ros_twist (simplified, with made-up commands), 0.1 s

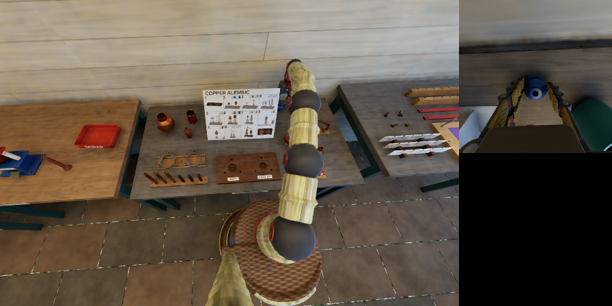R 841 -220 37, 1 0 -100, 0 -100 0, 48. Base. Camera 46 184 872, 46 -3 -89, -6 -100 0

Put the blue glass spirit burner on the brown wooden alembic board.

twist: {linear: {x: 0.001, y: -0.004, z: 0.166}, angular: {x: 0.00, y: 0.00, z: 0.00}}
gripper: {position: 0.045}
cmd_vel: {linear: {x: 0.000, y: 0.000}, angular: {z: 0.00}}
